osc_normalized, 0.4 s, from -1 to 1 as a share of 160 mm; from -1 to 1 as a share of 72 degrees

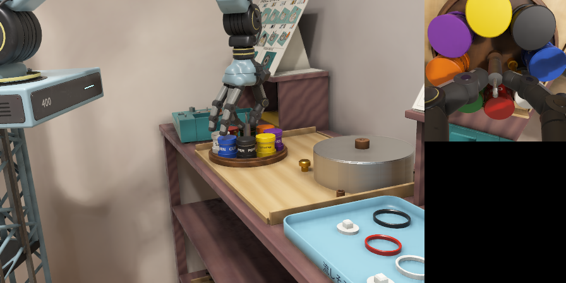R 540 345 111, -1 0 -100, -75 -66 1, 14, tips 0 -20 175, 30 95 176, 0 18 177, -30 94 176. Camera 700 -925 402, -20 95 -26, 98 18 -7

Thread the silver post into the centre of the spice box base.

[0.001, 0.002, -0.026, 0.000, 0.000, 0.000, 1.00, 0.000, 0.000, 0.000, 0.000, 0.000, 0.000, 0.000, 0.000, 0.000, 0.000, 0.000, 0.000]
